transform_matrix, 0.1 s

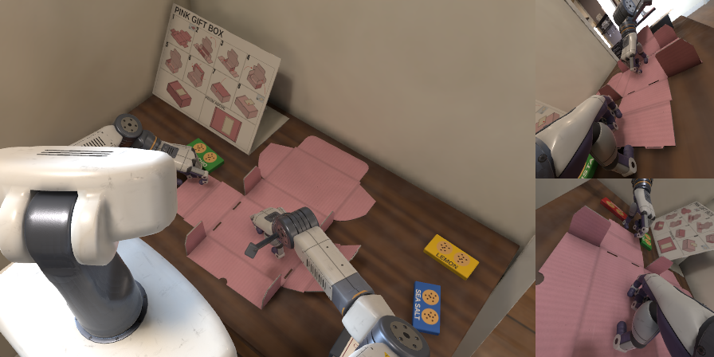R 466 156 759, 1 -1 -100, 27 96 0, 30, tips 14 15 107, 16 78 107, 6 44 74, -10 40 66, -21 39 59. L 460 414 773, 16 -26 -95, -47 83 -31, 34, tips 13 -12 109, 16 -79 108, 6 -44 74, -10 -40 66, -21 -39 60. Base. Camera -14 -301 1866, 45 42 -79, 67 -74 -1
right matrix: -0.962 0.274 0.011 0.466 0.274 0.962 -0.007 0.156 -0.013 -0.004 -1.000 0.759; gripper: 0.030; thumb: 0.014 0.015 0.107; index: 0.016 0.078 0.107; middle: 0.006 0.044 0.074; ring: -0.010 0.040 0.066; little: -0.021 0.039 0.059
left matrix: -0.866 -0.473 0.163 0.460 -0.500 0.826 -0.259 0.414 -0.012 -0.305 -0.952 0.773; gripper: 0.034; thumb: 0.013 -0.012 0.109; index: 0.016 -0.079 0.108; middle: 0.006 -0.044 0.074; ring: -0.010 -0.040 0.066; little: -0.021 -0.039 0.060
base: 0.000 0.000 0.000

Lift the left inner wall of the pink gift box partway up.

right matrix: -0.961 0.275 -0.001 0.462 0.275 0.961 0.004 0.155 0.002 0.003 -1.000 0.739; gripper: 0.028; thumb: 0.022 0.019 0.110; index: 0.016 0.078 0.108; middle: 0.006 0.043 0.074; ring: -0.010 0.040 0.065
left matrix: -0.866 -0.479 0.143 0.463 -0.500 0.831 -0.244 0.400 -0.003 -0.283 -0.959 0.787; gripper: 0.019; thumb: 0.017 -0.017 0.106; middle: 0.006 -0.043 0.075; ring: -0.010 -0.040 0.067
